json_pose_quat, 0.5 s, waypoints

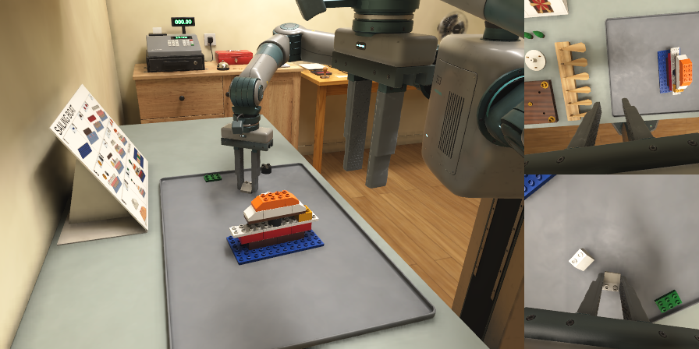R 561 -139 820, 0 0 -100, 94 -33 0, 31. L 373 350 1093, 0 0 -100, 37 -93 0, 43. Camera 487 804 1295, 3 -91 -42, -100 -4 0
{"right": {"position": [0.561, -0.139, 0.820], "rotation": [0.001, 0.816, 0.579, 0.001], "gripper": 0.031}, "left": {"position": [0.373, 0.350, 1.093], "rotation": [0.000, 0.983, 0.186, 0.001], "gripper": 0.043}}

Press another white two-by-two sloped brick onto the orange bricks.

{"right": {"position": [0.559, -0.128, 0.850], "rotation": [-0.003, 0.826, 0.564, 0.002], "gripper": 0.000}}
